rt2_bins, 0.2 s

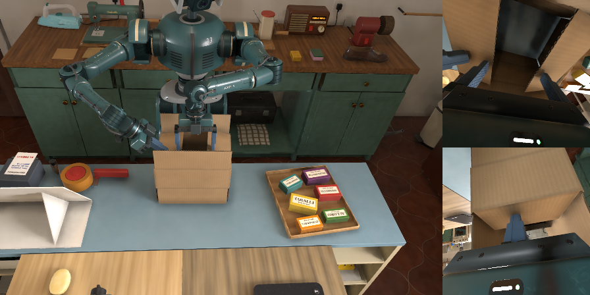R 528 -101 212, 1 71 -70, -100 2 0, 0. L 529 8 228, 18 1 -98, 0 100 1, 110. Base. Camera 1386 -13 1056, -71 9 -69, 7 100 6

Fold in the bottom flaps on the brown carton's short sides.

0 128 127 129 128 128 128 255 128 124 116 128 128 128 0 128 128 128
